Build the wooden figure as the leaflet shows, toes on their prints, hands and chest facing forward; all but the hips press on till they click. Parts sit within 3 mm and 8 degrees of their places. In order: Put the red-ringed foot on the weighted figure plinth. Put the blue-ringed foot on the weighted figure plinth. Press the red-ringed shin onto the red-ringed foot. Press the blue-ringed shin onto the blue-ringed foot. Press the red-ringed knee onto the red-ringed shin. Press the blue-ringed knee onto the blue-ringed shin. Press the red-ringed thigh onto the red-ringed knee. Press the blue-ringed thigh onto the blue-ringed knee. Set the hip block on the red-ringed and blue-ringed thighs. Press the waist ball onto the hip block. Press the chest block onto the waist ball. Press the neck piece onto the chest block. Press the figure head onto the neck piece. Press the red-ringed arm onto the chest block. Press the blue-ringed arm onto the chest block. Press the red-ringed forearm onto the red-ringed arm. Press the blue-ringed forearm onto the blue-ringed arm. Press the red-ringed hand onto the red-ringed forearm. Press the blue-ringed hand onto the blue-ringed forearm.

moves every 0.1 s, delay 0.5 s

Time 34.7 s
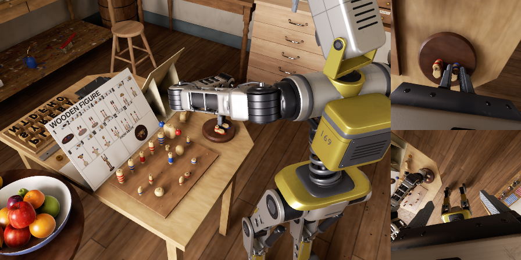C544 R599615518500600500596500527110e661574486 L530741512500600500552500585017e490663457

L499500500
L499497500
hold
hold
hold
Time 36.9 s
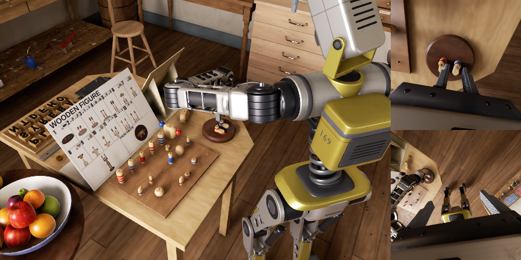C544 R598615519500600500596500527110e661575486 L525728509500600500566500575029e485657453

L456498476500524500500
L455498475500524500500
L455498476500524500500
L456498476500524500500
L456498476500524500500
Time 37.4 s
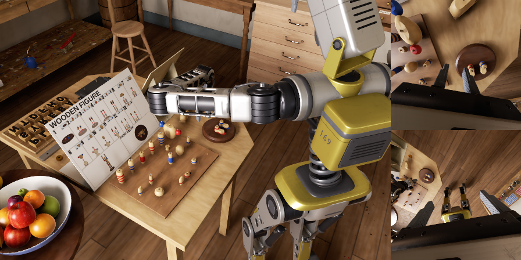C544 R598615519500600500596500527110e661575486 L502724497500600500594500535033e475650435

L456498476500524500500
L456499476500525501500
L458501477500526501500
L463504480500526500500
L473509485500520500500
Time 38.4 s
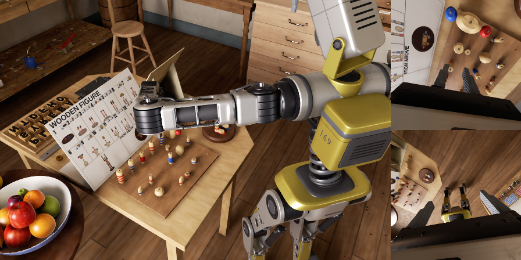C544 R598615519500600500596500527110e661575486 L459724473500600500588500452033e472642407

L500500500
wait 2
L501510500
L501520500
L501523500
L500521500e500504508
L500517500e500502507
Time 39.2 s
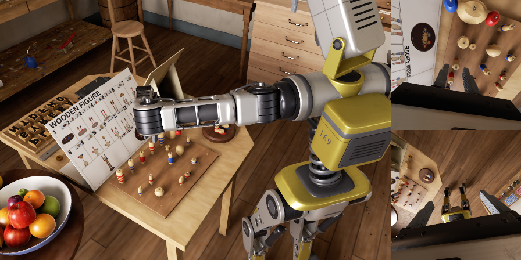C544 R598615519500600500596500527110e661575486 L457727472500600500585500448033e472642407

L500512500
L500507500
hold
hold
hold
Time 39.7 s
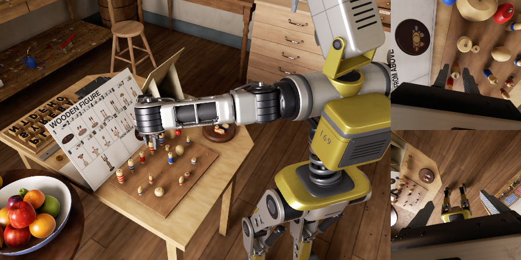C544 R598615519500600500596500527110e661574486 L457737472500600500585500448033e471645411

hold
L500500500500500500467
hold
hold
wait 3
L500488500
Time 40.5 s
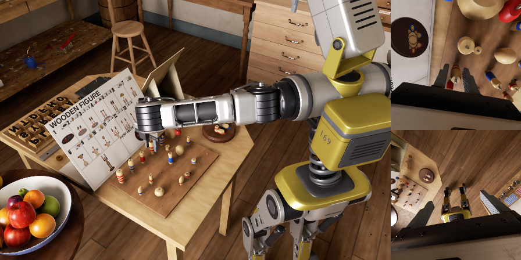C544 R598615519500600500596500527110e661575486 L457739472500600500585500448021e472645412

L501475500
L505463502
L511457505
L524461511
L536471517
L543484520
L547495522
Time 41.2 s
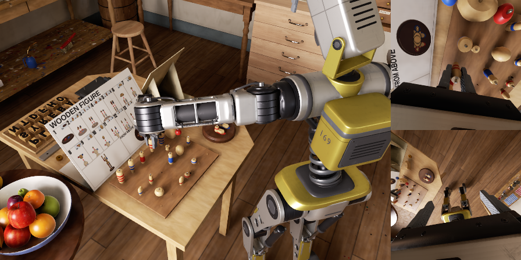C544 R598615519500600500596500527110e661575486 L458732472500600500585500448021e471642408

L548500523
L548501522e501506531
L548501522e502504532
L548501522
L548501522
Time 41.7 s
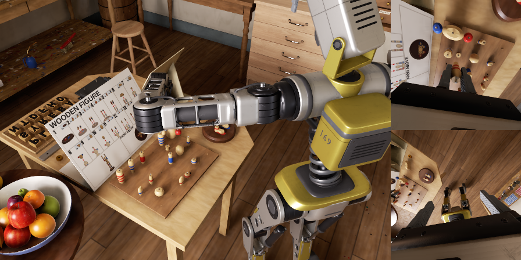C544 R598615519500600500596500527110e661575486 L477716481500600500585500448021e471642412

L548502522
L547504522
L543506520
L532511515
L520514509
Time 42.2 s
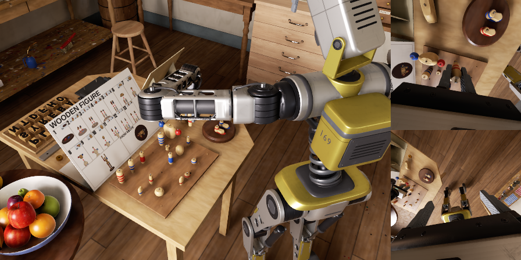C544 R598615519500600500596500527110e661574486 L501716492500600500585500448021e473646430

L509509504
hold
L500500500
hold
hold
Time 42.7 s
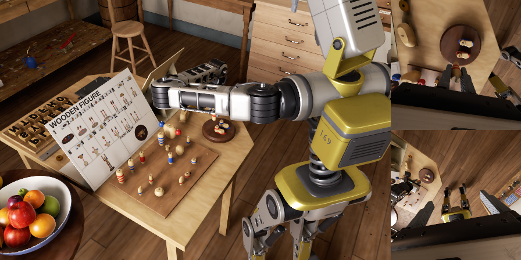C544 R598615519500600500596500527110e661575486 L524721503500600500585500448021e480652447

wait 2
L500508499
L500516499
L501517500
L500514500
L500508500
L500502500
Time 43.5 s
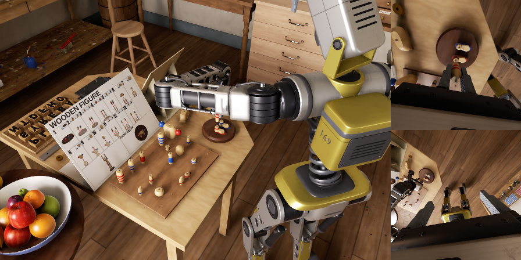C544 R598615519500600500596500527110e661575486 L524722503500600500585500448021e480653448

hold
hold
L500504500
L500508500
L500509500
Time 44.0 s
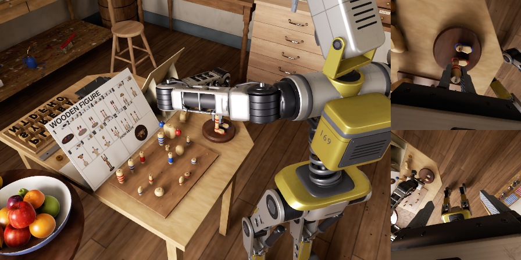C544 R598615519500600500596500527110e661575486 L524729503500600500585500447021e481655448

L500513499
L499513499
hold
hold
L499507499
L499503499e500497502
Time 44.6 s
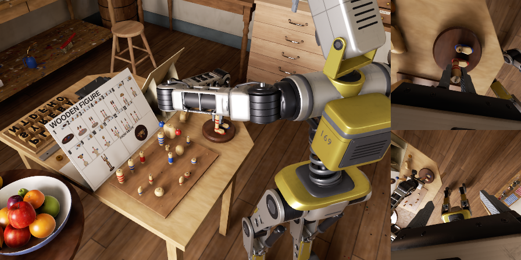C544 R599615519500600500596500527110e661574486 L525730503500600501585500448021e482656448

L499500499
L499497499
L500496499
L500496500
hold
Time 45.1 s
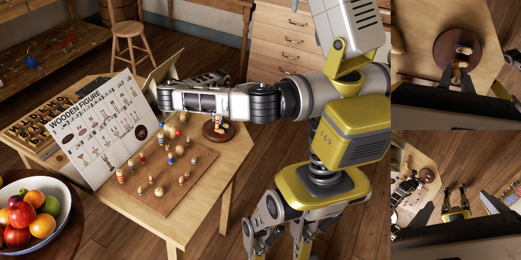C544 R598615519500600500596500527110e661575486 L525731503500600501585500448021e481655448

hold
L500498500
L500499500500500500512
hold
hold
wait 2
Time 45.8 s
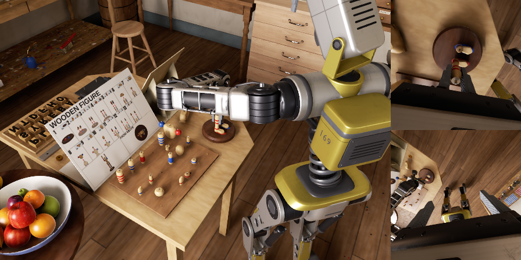C544 R598615519500600500596500527110e661575486 L524731503500600500585500447021e481655448

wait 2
L500488500
L500476500
L499470499
L496472497
L483483489
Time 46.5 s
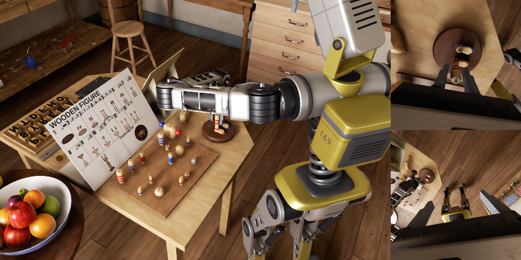C544 R598615519500600500596500527110e661575486 L524730503500600500585500447033e481655448

L469496480
L460503474
L456505471
L454506470
L454505470
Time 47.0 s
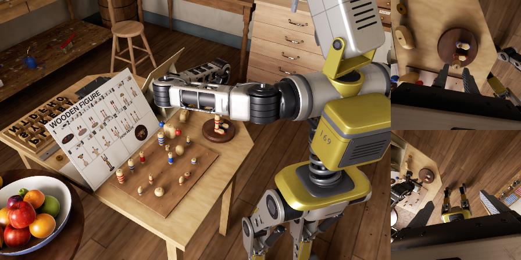C544 R599615519500600500596500527110e661575486 L519717499500600500585500448033e478649444

L454505470
L454505470
L455506470
L454506470
L454506470
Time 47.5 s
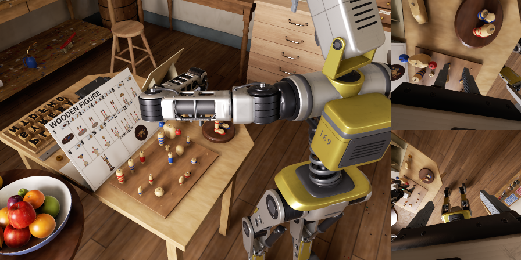C544 R598615519500600500596500527110e661575486 L497720485500600500585500447033e472645420

L454505470
L454505470
L454505470
L455506470
L457505472500501501500
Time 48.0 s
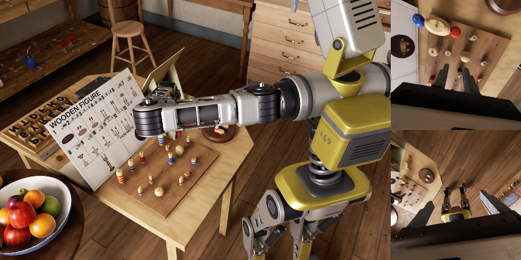C544 R598615519500600500596500527110e661575486 L472723468501600500585500447033e472640402

L465504477
L475503483
L487501491
hold
L499500500
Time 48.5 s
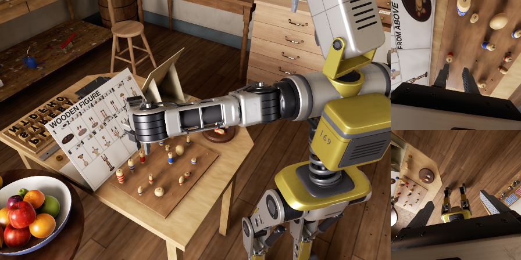C544 R598615519500600500596500527110e661575486 L445726450500600500585500447033e474636394

hold
hold
hold
L501510500
L501520499
L500523499
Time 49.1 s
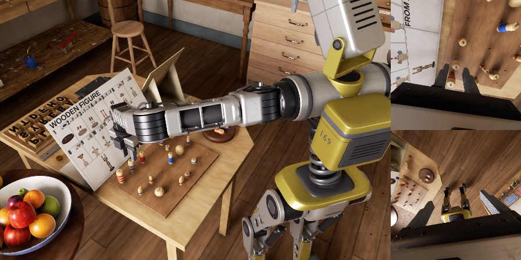C544 R598615519500600500596500527110e661575486 L440726447500600500585500447033e474636394

L500521500
L500517500
L500513500
L500507500
L500502500
hold
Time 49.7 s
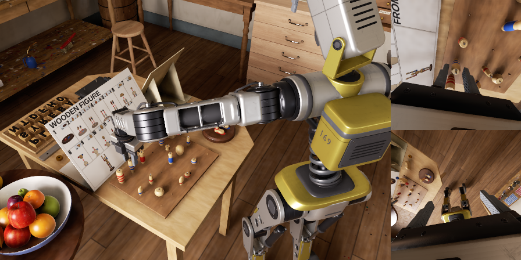C544 R598615519500600500596500527110e661575486 L440734447500600500585500447033e473639398

hold
hold
L500500500500499500467
hold
hold
hold
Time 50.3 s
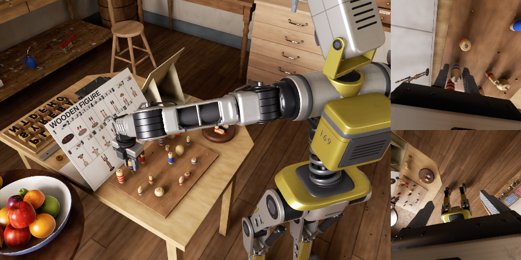C544 R598615519500600500596500527110e661575486 L440739447500600500585500447033e473640399

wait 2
L500488500
L500474500
L503460502
L508452506
L518454513
L528463520
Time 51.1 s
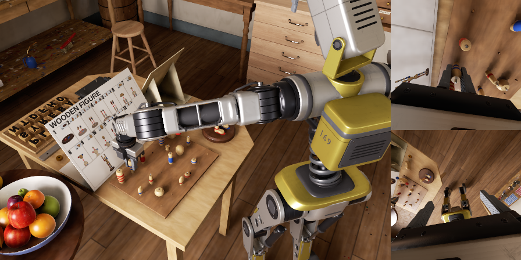C544 R598615519500600500596500527110e661575486 L440739447500600500585500447021e473639398

L537477527
L542488530
L544494532
L544495532
L545496532
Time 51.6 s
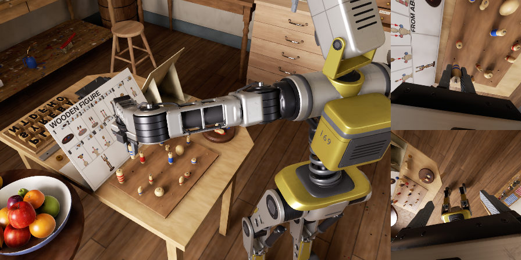C544 R598615519500600500596500527110e661575486 L448714452499600500585501447021e475634390

L545496532
L545496532
L544496532
L544496532e499511540
L545496532
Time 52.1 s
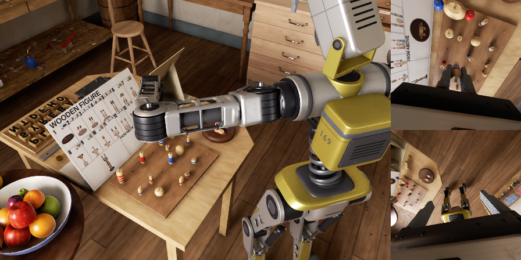C544 R598615519500600500596500527110e661575486 L469710468499600500585500448021e473638399

L545495532
L544496531
L544496532
L544497532
L542503530
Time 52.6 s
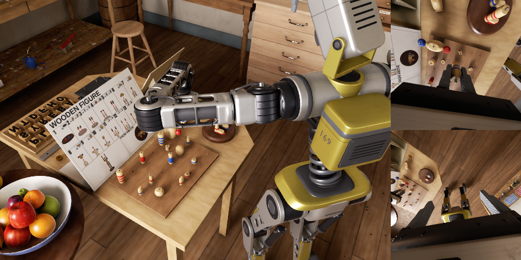C544 R598615519500600500596500527110e661575486 L494708486499600500585500448021e472645420

L538511527e520508539
L529522521
L519530514
L510531507
L504526503
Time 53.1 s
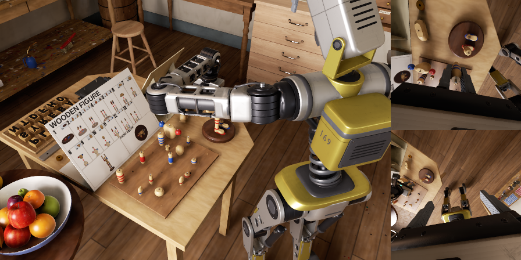C544 R598615519500600500596500527110e661575486 L518706503500600500585500448021e479651446

L501515500
L500505500
L500500500
hold
hold
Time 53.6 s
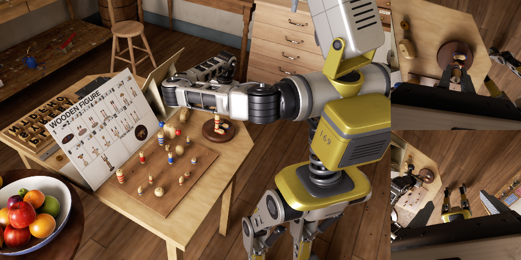C544 R598615519500600500596500527110e661575486 L530721512500600500585500448021e486658455

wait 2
L499508500
L499515500
L500516500
L500513500
L500508499
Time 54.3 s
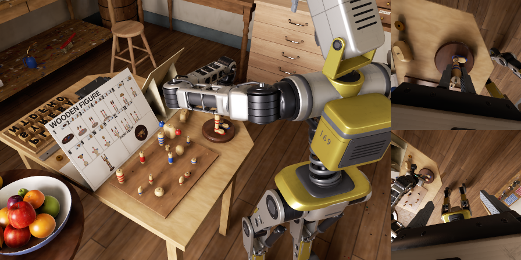C544 R598615519500600500596500527110e661575486 L530722512500600500585500447021e486658455

hold
hold
L500500500
hold
hold
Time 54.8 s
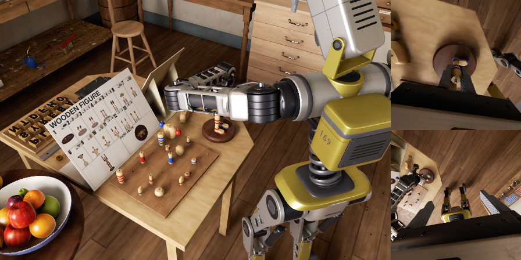C544 R598615519500600500596500527110e661575486 L530729512500600500585500447021e487661455

L500504500
L500508500
L500510500
L500512500
L500512499
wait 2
L499507499
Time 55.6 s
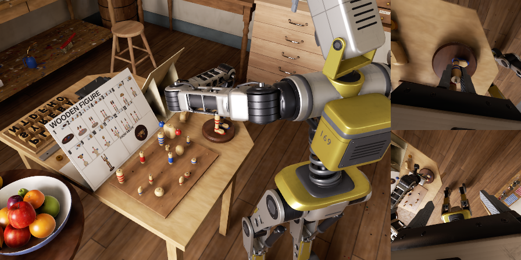C544 R599615519500600500596500527110e661575486 L530730512500600501585501448021e488662455

L499504499
L499500499499500500500
L500498499
L500497499
hold
hold
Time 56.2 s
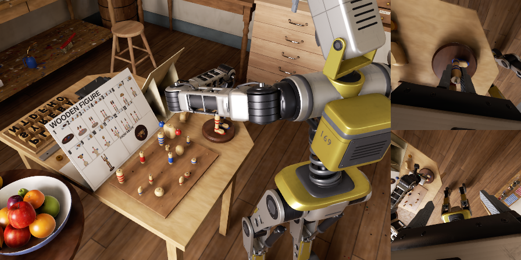C544 R599615519500600500596500527110e661575486 L530730512500600501585500448021e487662455

L500498500
L500499500500500500512
L500500500
hold
hold
hold
